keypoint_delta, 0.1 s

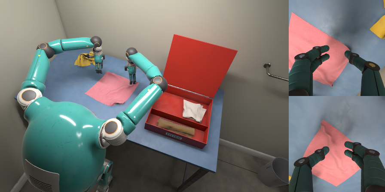R -24 950 864, 1 100 -2, 24 -2 -97, 36, tips 0 -27 146, 12 26 146, -12 26 147. L -254 952 955, 0 100 -3, 5 3 100, 36, tips 0 27 146, 12 -26 147, -12 -26 147. Base. Camera 1053, 6 79 61, 100 -7 0

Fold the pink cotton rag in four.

R498493484504500504489500493t500500499i500500500m500499500 L491492483505500504495500495t500500500i500500500m500499500 B500500500
